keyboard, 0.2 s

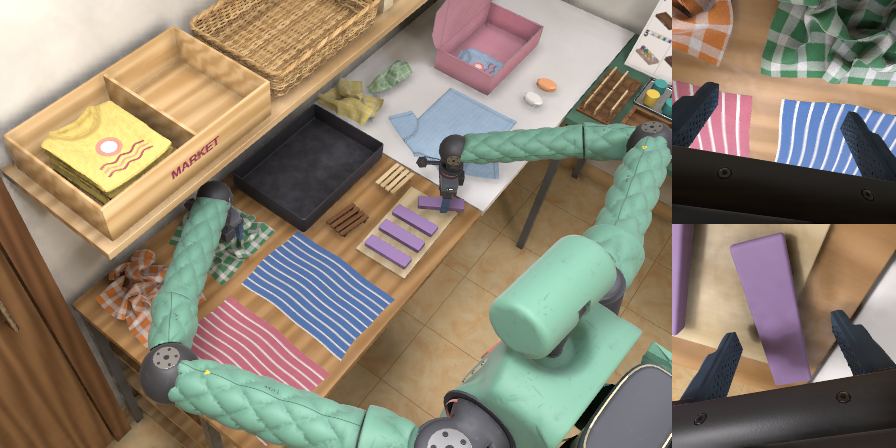R 383 1632 1351, 0 100 0, 5 0 100, 80. L -248 1542 1086, 0 100 0, 68 0 73, 110. Base. Camera 2474, 3 80 61, 100 -4 0

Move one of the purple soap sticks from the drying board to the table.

R> f13 x16
